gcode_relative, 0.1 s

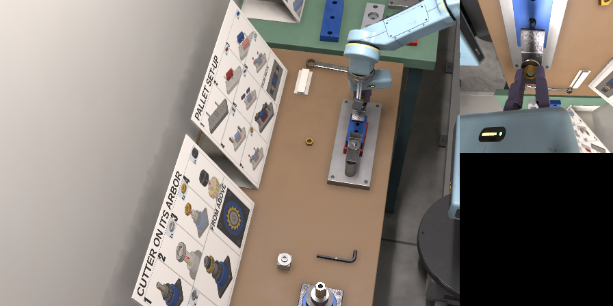R 469 79 114, 0 0 -100, 96 26 0, 18. Base. Camera 419 1350 1617, 19 -56 -81, -97 -22 -7

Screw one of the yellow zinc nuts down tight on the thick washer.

G91 G1 X-0.1 Y-1.7 Z0.0 A0.0 B0.0 C-11.5 S0.2
